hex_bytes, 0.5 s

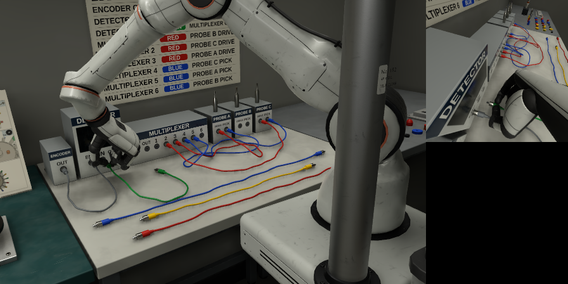R -323 443 1051, -41 89 20, 83 27 49, 0, tips 25 50 155, 26 77 157, 9 64 90, -14 61 80, -31 59 73. Base. Camera 482, -2 34 94, 100 4 0

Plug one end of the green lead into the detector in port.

9287F78778047DB7FDFF88018038017FB80C80A8008007F1800800800800800800800800800
